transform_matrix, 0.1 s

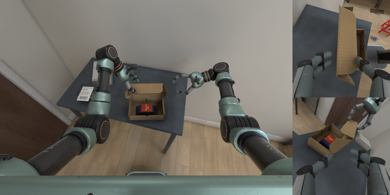R 599 -177 956, 0 87 -50, 72 34 60, 42, tips 0 -30 145, 12 30 146, -12 29 146. L 595 60 970, 0 -47 -88, -100 0 0, 58, tips 0 44 145, 12 -31 146, -12 -31 147. Base. Head 0 55. Camera 127 -1 1523, 57 0 -82, 0 -100 0
right matrix: -0.691 0.723 0.003 0.599 0.362 0.343 0.867 -0.177 0.625 0.600 -0.499 0.956; gripper: 0.042; thumb: 0.000 -0.030 0.145; index: 0.012 0.030 0.146; middle: -0.012 0.029 0.146
left matrix: -0.001 -1.000 -0.003 0.595 -0.881 0.002 -0.473 0.060 0.473 0.003 -0.881 0.970; gripper: 0.058; thumb: 0.000 0.044 0.145; index: 0.012 -0.031 0.146; middle: -0.012 -0.031 0.147
base: 0.000 0.000 0.000
head: -0.001 0.960

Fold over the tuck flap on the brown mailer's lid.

right matrix: -0.691 0.722 0.004 0.599 0.363 0.343 0.866 -0.177 0.625 0.600 -0.499 0.956; thumb: 0.000 -0.029 0.145
left matrix: 0.012 -1.000 -0.008 0.591 -0.877 -0.007 -0.481 0.069 0.480 0.012 -0.877 0.994; gripper: 0.054; thumb: 0.000 0.040 0.146; index: 0.012 -0.031 0.147; middle: -0.012 -0.032 0.147
head: 0.000 0.960
